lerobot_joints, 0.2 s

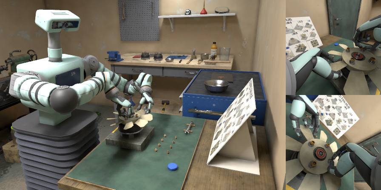R joints 90 43 -74 125 92 -118 142, 431 -37 139, 1 0 -100, 100 -4 1, 1, tips 14 30 90, 15 48 92, 6 38 53. L joints 38 42 -23 115 92 -78 63, 463 75 120, -26 -59 -76, -92 40 0, 20, tips 13 -16 105, 13 -62 106, 5 -36 61. Torso joints 245. Base. Camera 885 -912 583, -37 87 -32, 93 37 -4
{"right_j1.pos": 89.6, "right_j2.pos": 42.7, "right_j3.pos": -73.6, "right_j4.pos": 125.4, "right_j5.pos": 92.5, "right_j6.pos": -118.4, "right_j7.pos": 142.2, "right_grip.pos": 1, "right_thumb_x.pos": 14.5, "right_thumb_y.pos": 29.6, "right_thumb_z.pos": 90.0, "right_index_x.pos": 15.3, "right_index_y.pos": 48.0, "right_index_z.pos": 91.8, "right_middle_x.pos": 5.7, "right_middle_y.pos": 37.8, "right_middle_z.pos": 52.7, "left_j1.pos": 38.4, "left_j2.pos": 41.9, "left_j3.pos": -22.7, "left_j4.pos": 114.6, "left_j5.pos": 92.1, "left_j6.pos": -78.1, "left_j7.pos": 62.7, "left_grip.pos": 25, "left_thumb_x.pos": 12.9, "left_thumb_y.pos": -16.1, "left_thumb_z.pos": 104.7, "left_index_x.pos": 12.7, "left_index_y.pos": -61.6, "left_index_z.pos": 105.9, "left_middle_x.pos": 5.1, "left_middle_y.pos": -36.1, "left_middle_z.pos": 60.9, "t1.pos": 244.8, "forward.pos": 0.0, "left.pos": 0.0, "turn_left.pos": 0.0}

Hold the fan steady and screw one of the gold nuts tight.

{"right_j1.pos": 88.4, "right_j2.pos": 42.9, "right_j3.pos": -72.6, "right_j4.pos": 125.6, "right_j5.pos": 91.5, "right_j6.pos": -117.9, "right_j7.pos": 139.6, "right_grip.pos": 0, "right_thumb_x.pos": 15.2, "right_thumb_y.pos": 34.1, "right_thumb_z.pos": 88.1, "right_index_x.pos": 16.4, "right_index_y.pos": 43.0, "right_index_z.pos": 88.9, "right_middle_x.pos": 5.7, "right_middle_y.pos": 37.3, "right_middle_z.pos": 53.3, "left_j1.pos": 38.4, "left_j2.pos": 41.9, "left_j3.pos": -22.7, "left_j4.pos": 114.6, "left_j5.pos": 92.1, "left_j6.pos": -78.1, "left_j7.pos": 62.6, "left_grip.pos": 23, "left_thumb_x.pos": 13.3, "left_thumb_y.pos": -16.1, "left_thumb_z.pos": 104.6, "left_index_x.pos": 12.8, "left_index_y.pos": -59.3, "left_index_z.pos": 105.6, "left_middle_x.pos": 5.1, "left_middle_y.pos": -36.2, "left_middle_z.pos": 61.1, "t1.pos": 245.4, "forward.pos": 0.0, "left.pos": 0.1, "turn_left.pos": 0.0}
